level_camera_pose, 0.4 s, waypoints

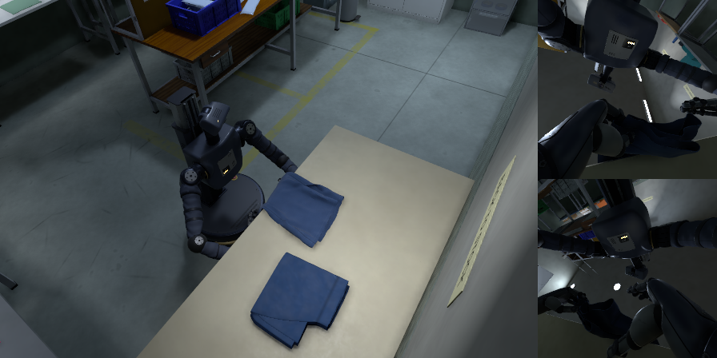R -123 1495 986, 61 -56 56, -77 -28 57, 96, tips 15 -10 124, 21 102 125, 4 104 125, -13 104 122, -28 103 103. L -23 1449 1130, -33 -54 -77, 76 34 -56, 0, tips 17 -45 122, 21 -61 126, 4 -59 125, -13 -54 122, -28 -56 109. Base. Camera 2147, -5 77 64, 100 7 0
R469874496561444556423472557096t500500500i500500500m500500500r500500500l500500500 L494862532467446423576534444000t500500500i500500500m500500500r500500500l500500500 B500500500

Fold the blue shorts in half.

R474872501561445556423473557096t501500500i500501499r500499500 Lt502477488i499519493m501507497r500501500
